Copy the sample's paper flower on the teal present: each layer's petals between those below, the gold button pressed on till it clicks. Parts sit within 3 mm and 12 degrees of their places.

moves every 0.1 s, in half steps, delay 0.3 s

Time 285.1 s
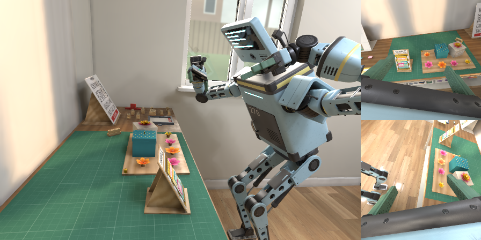C517 R524543558508561421418459459110e541568645 L553512439411544488502530595110e655515396

hold
B500501500
B501504501
B503508502
B505513503
B506517503
B507521504
B509525505
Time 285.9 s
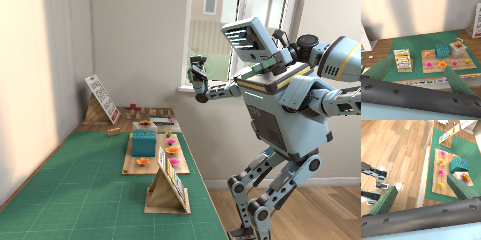C517 R524543556509561421419459459110e541568643 L554512438411544487502530595110e655514395

B510528505
B510530505
B511532506
B512535507
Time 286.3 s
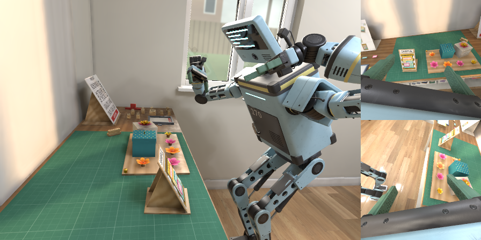C517 R523543545509561421419459458110e538568633 L554512428411544486501530595110e656514386

B513537508
B513538508
B513538507
B513538507
